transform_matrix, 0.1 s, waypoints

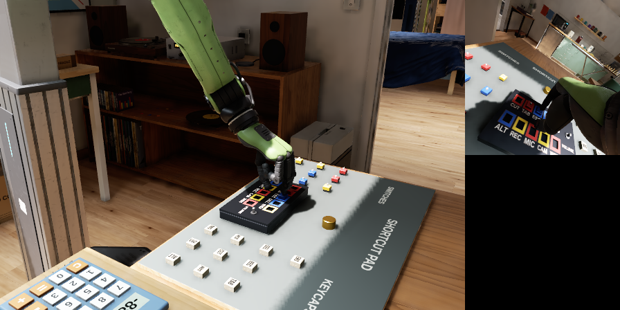R 165 -582 57, 4 -7 -100, 18 -98 7, 11, tips 15 28 124, 15 65 124, 6 44 74, -10 40 66. Base. Camera -452 -1083 445, 65 66 -37, 72 -70 0
matrix: 0.983 0.182 0.036 0.165 0.185 -0.980 -0.069 -0.582 0.023 0.075 -0.997 0.057; gripper: 0.011; thumb: 0.015 0.028 0.124; index: 0.015 0.065 0.124; middle: 0.006 0.044 0.074; ring: -0.010 0.040 0.066
base: 0.000 0.000 0.000

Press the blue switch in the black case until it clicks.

matrix: 0.982 0.186 0.036 0.162 0.188 -0.981 -0.048 -0.579 0.026 0.054 -0.998 0.053; gripper: 0.013; index: 0.015 0.066 0.125; middle: 0.006 0.044 0.073; ring: -0.010 0.040 0.065
base: -0.001 0.000 0.001
